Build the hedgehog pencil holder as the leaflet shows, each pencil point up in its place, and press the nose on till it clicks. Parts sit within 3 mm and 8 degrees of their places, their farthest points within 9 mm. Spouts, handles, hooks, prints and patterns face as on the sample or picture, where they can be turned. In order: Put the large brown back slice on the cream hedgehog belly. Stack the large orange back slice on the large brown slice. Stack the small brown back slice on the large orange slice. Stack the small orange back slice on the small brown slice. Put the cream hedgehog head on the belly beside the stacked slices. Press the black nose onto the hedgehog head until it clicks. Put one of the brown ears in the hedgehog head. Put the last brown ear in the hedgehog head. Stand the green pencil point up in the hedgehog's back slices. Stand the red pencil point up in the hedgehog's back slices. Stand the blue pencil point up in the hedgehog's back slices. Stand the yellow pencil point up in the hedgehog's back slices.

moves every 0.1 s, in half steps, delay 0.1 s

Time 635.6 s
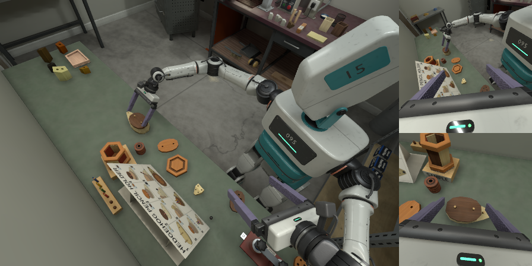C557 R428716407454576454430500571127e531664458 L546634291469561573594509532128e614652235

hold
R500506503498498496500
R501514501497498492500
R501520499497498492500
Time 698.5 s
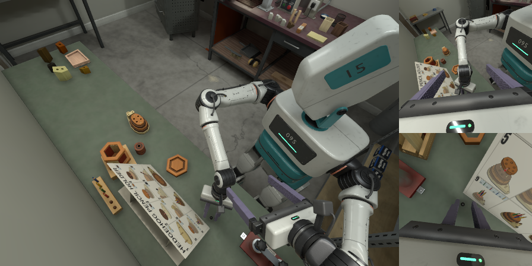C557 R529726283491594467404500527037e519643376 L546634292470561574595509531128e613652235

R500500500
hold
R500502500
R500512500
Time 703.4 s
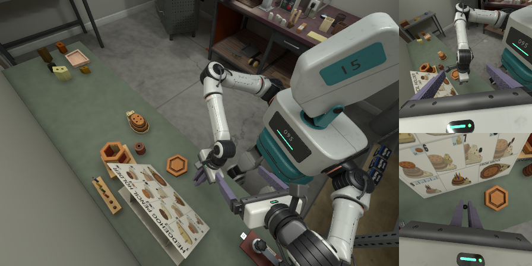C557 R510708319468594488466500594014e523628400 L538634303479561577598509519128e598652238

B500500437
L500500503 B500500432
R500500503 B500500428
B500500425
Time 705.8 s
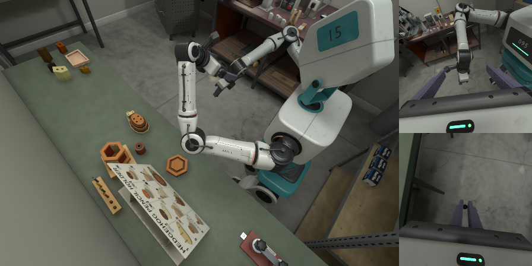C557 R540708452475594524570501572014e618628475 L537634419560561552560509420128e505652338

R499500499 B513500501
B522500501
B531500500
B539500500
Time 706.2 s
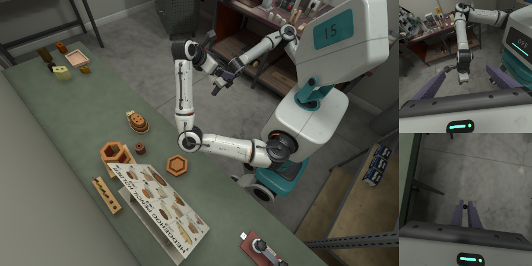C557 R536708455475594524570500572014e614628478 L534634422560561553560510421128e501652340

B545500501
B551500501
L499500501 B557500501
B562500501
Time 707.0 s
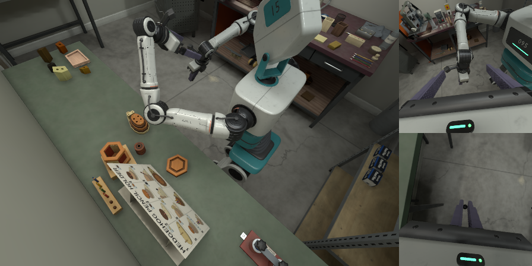C557 R499708485475594524569500572014e577628509 L497634453559561553561509421128e465652371

B569500501
B568500502
B565500502
B562500501
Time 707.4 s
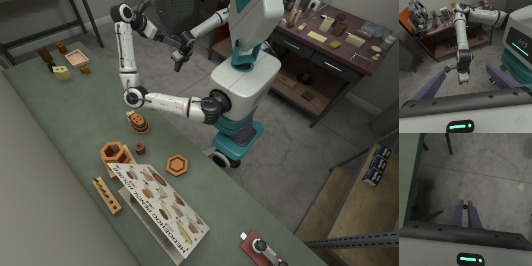C557 R475708505475594523569500572014e554628529 L473634472559561553561509421128e442652390

B557500501
B551500501
B545500501
B538500501
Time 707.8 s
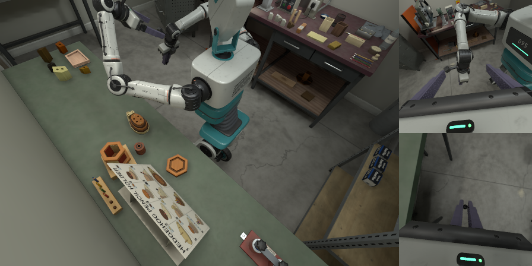C557 R455708521475594523569500573014e534628545 L453634488559561553561509421128e423652406

B531500501
B523500500
B515500500
hold
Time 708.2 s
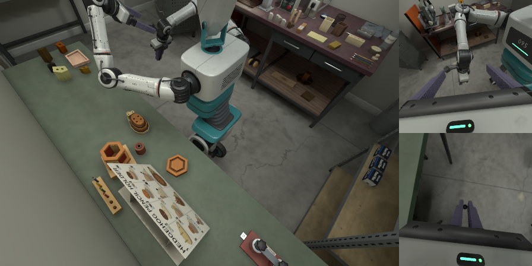C557 R444708530475594523569500573014e523628554 L442634497559561553561509422128e412652415

B501500504
B499500511
B500500521
B500500530
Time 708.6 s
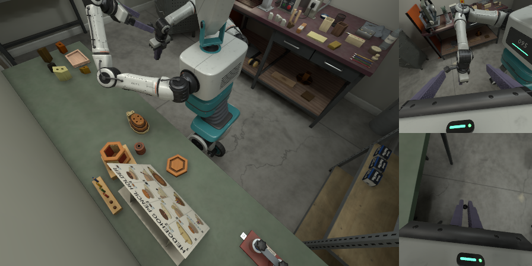C557 R442708529474594523568500574014e520628555 L441634497558561554562509422128e411652414

R499500499 B500500538
L500500497 B500500545
B501500552
R499500499500498500500 B501500559
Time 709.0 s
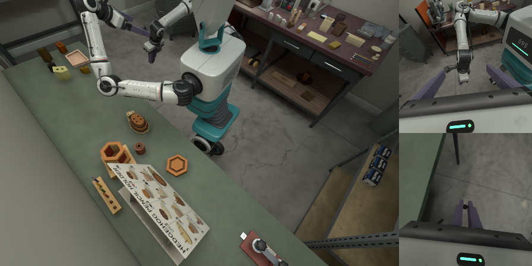C557 R433708518472594520559500581014e507628552 L435634486552561560571509430128e415652400

B500500565
B500500571
B500500575
L499500499 B500500577
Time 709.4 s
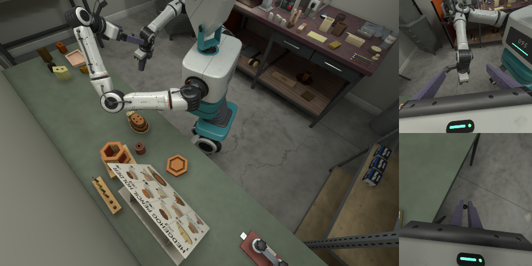C557 R420708496469594514541500591014e486628544 L429634465539561569583509445128e426652377

B500500579
B500500581
B500500581
B500500580
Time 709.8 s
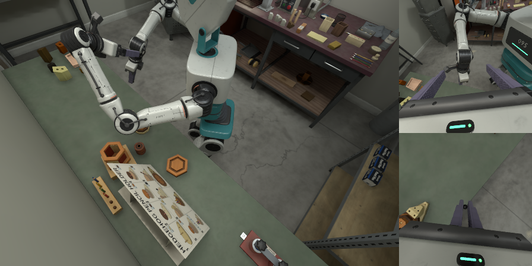C557 R410708467466594506518500598014e463628530 L426634439521561577594509467128e444652353

B500500579
B500500576
B500500572
R500500500 B500500567
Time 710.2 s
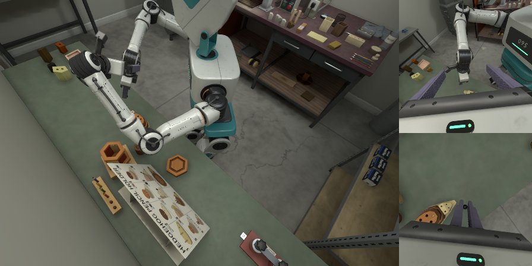C557 R408708436466594498494500600014e444628510 L430634412502560580599509490128e468652333

B500500562
B500500556
B500500549
B500500542
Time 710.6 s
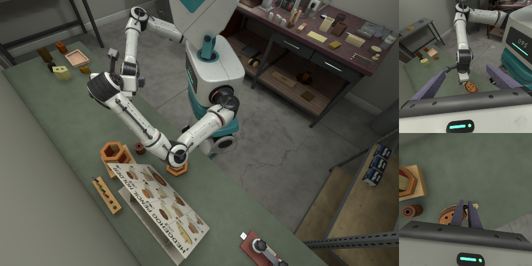C557 R411708412467594491475500597014e433628491 L438634393487560579599509509128e490652323

L500500503 B500500533
R499500501 B500500525
B500500516
R500500503 L497500503 B500500507
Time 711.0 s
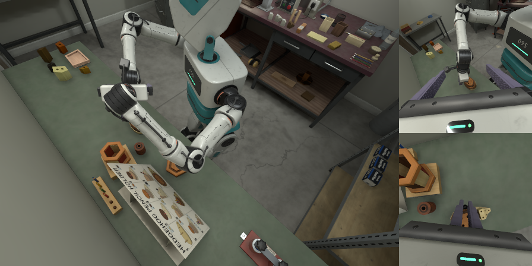C557 R415708399468594488465500594014e428628480 L444634383479560577598510520128e503652318

R500500503
L499500501
hold
hold
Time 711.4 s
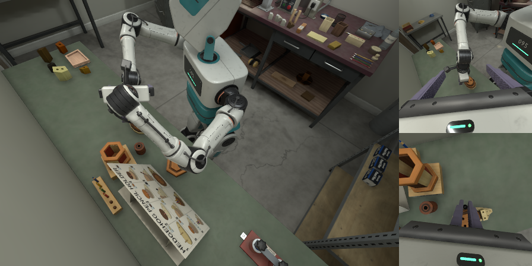C557 R416708398468594487464500593014e428628479 L444634382478561576597509521128e505652318

R496502510500508500500
R492506523500516500500
R488510536500526500500
R486512544500532500500
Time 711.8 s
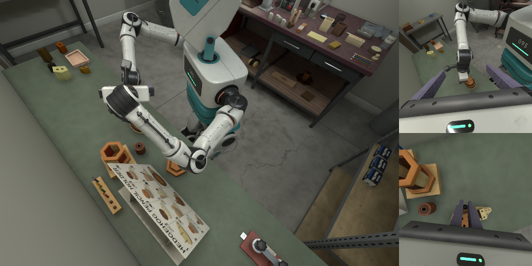C557 R415709400468594489469501595014e428628480 L444634382478561576597509521128e505652318

R486514550500534500500
R486514550503536500500
R484514549503536500500
R486514547500536500500
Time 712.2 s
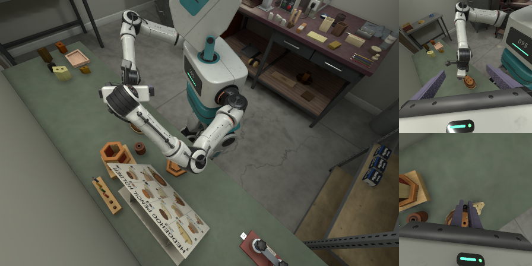C557 R412712410466594498494500600014e427628484 L444634382478561576597509521128e505652318

R487516548500536500500
R489518547500536500500
R489522544500536500500
R490526540501536501500e499504504
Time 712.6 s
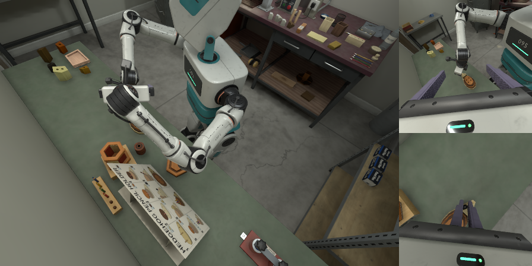C557 R409715421467594507522501598014e426629487 L444634382478561576597509521128e505652318

R491530533501534501500
R494534524500528500500
R496538516501518499500
R499536507500508500500
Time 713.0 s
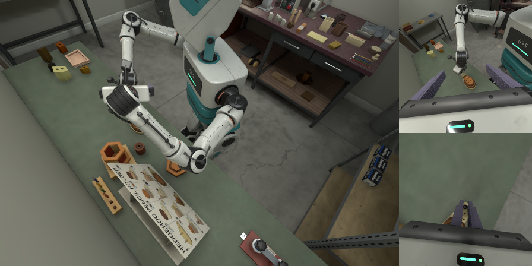C557 R407722428469594515545500589014e426632488 L444634382478561576597509521128e505652318

R500522500500502500500
hold
hold
hold
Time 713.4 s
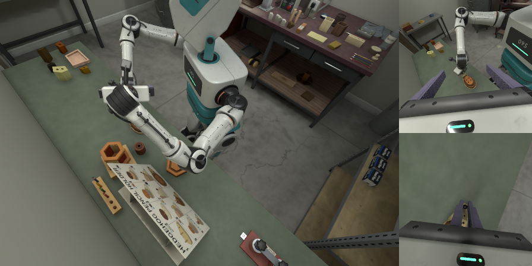C557 R407727429470594517549500587014e425634487 L444634382478561576597509521128e504652318

R501504501500502500500
R501508501
R500512500
R499514499
R500516500
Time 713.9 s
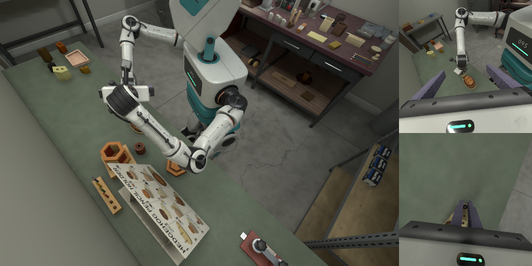C557 R407728429470594517549500587014e425635486 L444634382478561576597509521128e504652318

R500518500499500501500
R500522500
R500528500
hold
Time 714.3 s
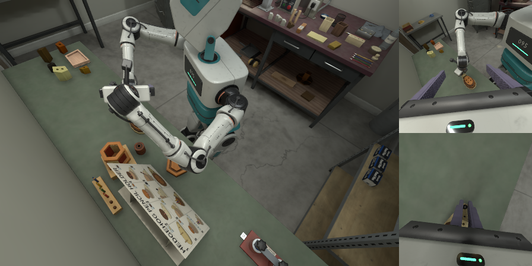C557 R407730429469594517550501587014e424636486 L444634382478561576597510521128e504652318

R500524500
R500512500
R500502500
R500496500
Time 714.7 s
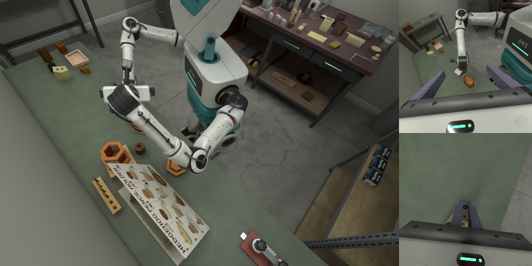C557 R407730429469594517550500587014e424636486 L444634382478561576597510521128e505652318

R500490500
hold
hold
hold
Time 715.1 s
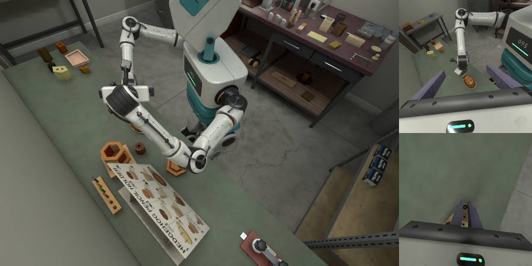C557 R407729429470594517549500587014e424636486 L444634382478561576597509521128e504652318

R500500500
R500502500500500500510
R500502500500500500509
hold
hold
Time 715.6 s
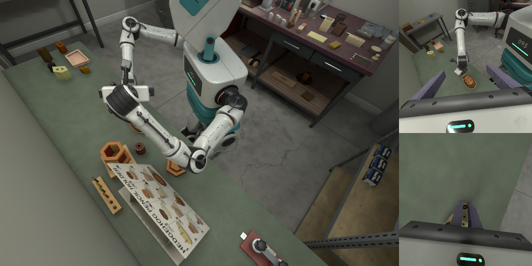C557 R407730429470594517549500587014e424636486 L444634382478561576597509521128e504652318

hold
hold
hold
hold
R500478500
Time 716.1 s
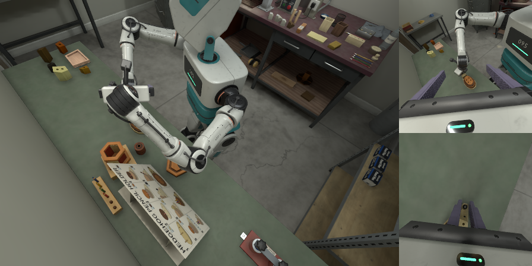C557 R407730429470594517549500587023e424636486 L444634382478561576597509521128e504652318

R501456501500496500500
R507450501500486503500
R513456501503474506504e509466517
R516460501504468507500e510466515
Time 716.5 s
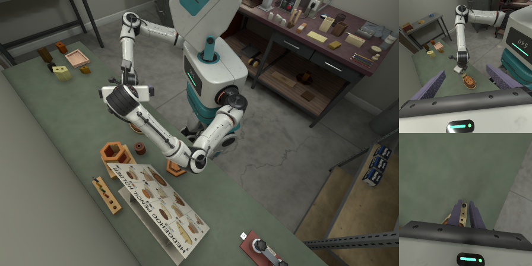C557 R408721429467593515543501590023e425632489 L444634382478561576597509521128e504652318

R516464501504466507500e509472520
R516466501502466507500e509476525
R516468501502468507500
R513476501502474504500
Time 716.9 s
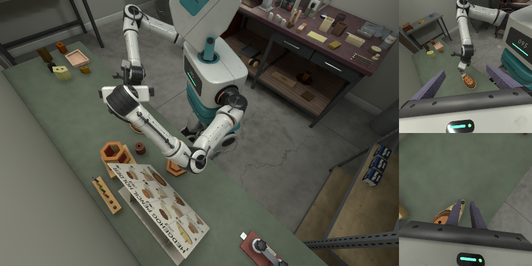C557 R412713429459591507518501598027e427626493 L444634382478561576597509521128e505652318

R508484500500482503500
R503492500
hold
hold
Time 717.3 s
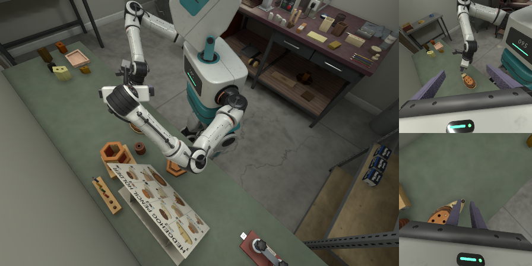C557 R413710429457590503507501600027e429624497 L444634382478561576597509521128e505652318

hold
hold
B500500506
B500500517
R501500499 B500500531
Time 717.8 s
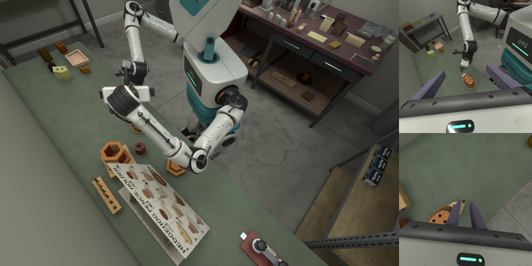C557 R413710428457590502506501600027e428623496 L445634381477561576597509522128e505652318

B500500542
B500500552
R501500499501498501500 L501500499 B500500561
B500500568
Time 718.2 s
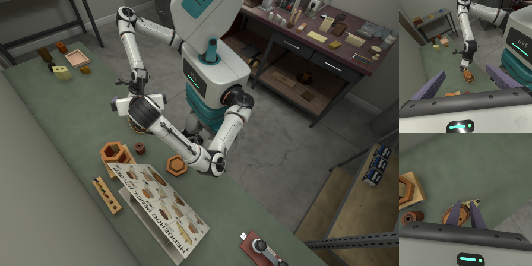C557 R416710411457590496493500600027e423624483 L454634369467561572593509535128e520652315

R501498499500500500500 L503500497 B500500573
B500500575
B500500576
R500500500 B500500574
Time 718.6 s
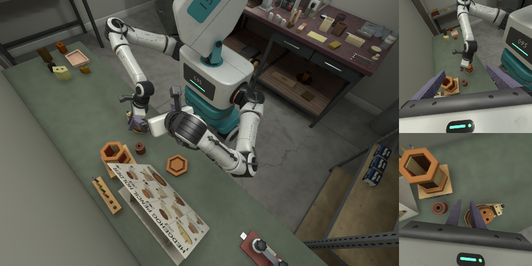C557 R426710385459590487470500595027e417623457 L473634352451561563583509555128e548652315

B500500571
B500500565
L499500501 B500500557
B500500547
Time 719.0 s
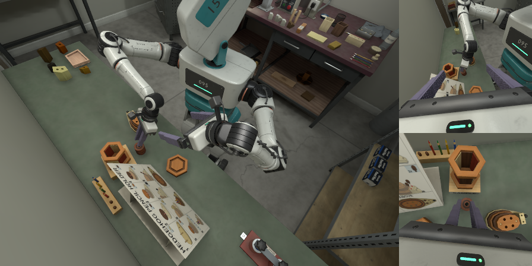C557 R441710364462590479451500587027e416623431 L493634341439560552570509571128e576652321

B500500537
B500500525
R499500501 L499500501 B500500513
R497500503 L496500502
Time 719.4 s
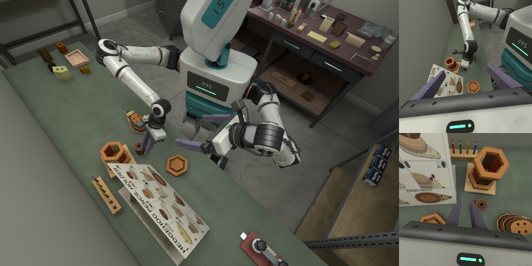C557 R449710355464590475442500582027e418623417 L503634337434560545562509578128e589652326

hold
hold
hold
R499498501
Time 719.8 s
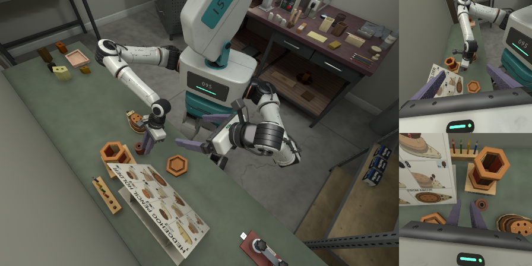C557 R449710355465590475442500582027e418623417 L503634337434561545562509578128e590652326

R490484502499492501500
R479468505497484503500
R468450508496476504500
R462438508496470504500
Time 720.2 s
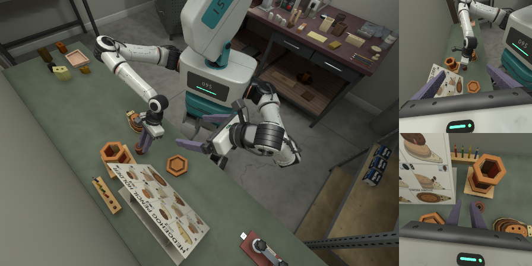C557 R446705356466589471436500577027e416622421 L503634337434561545562509578128e590652326

R459436505495466506500
R458444498495464506500
R457452490495464506500
R460460481493466504500e481514561
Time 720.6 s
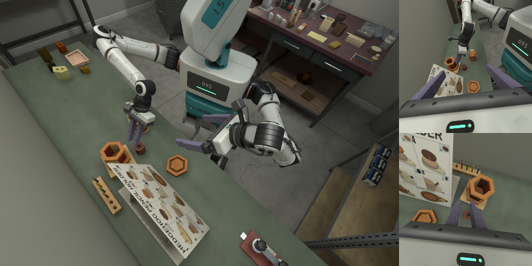C557 R437692356471586459418500557027e408622438 L503634337434560545562509578128e590652326

R461472474493466504500
R461480466493466504500
R461490457492466503500
R463500449493464502500
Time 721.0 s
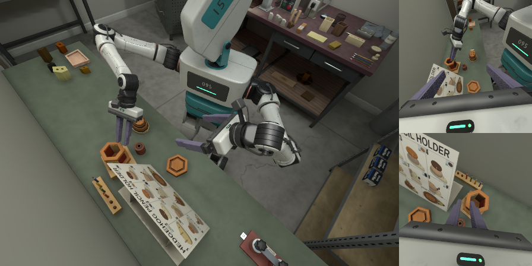C557 R428686350481583448406500535027e404627450 L503634337434561545562509578128e590652326

R464508442493464502500
R466516435492466503500
R465522432490466502500e497520477
R467524427490464502500
